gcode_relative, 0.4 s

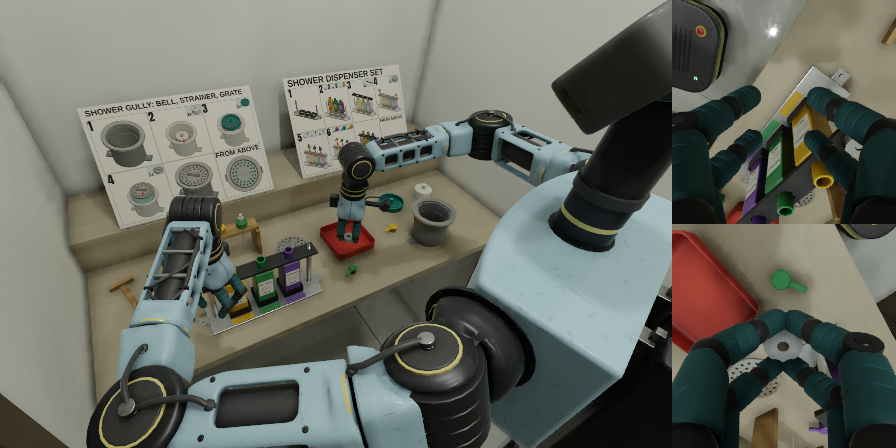R 478 -99 137, -1 0 -100, -61 79 1, 0, tips 19 -5 130, 19 7 131, -19 5 131, -19 -7 131. L 495 261 170, 0 0 -100, 94 34 0, 31, tips 18 23 131, 19 -24 131, -19 -25 131, -19 24 131. Base. Camera 42 425 778, 51 -55 -66, -70 -71 6

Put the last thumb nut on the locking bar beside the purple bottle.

T1 G91 G1 X26.9 Y64.9 Z17.0 A-0.3 B-0.3 C33.3 S0.0
T2 G91 G1 X-0.1 Y0.7 Z-0.1 A0.0 B0.0 C0.0 S31.1
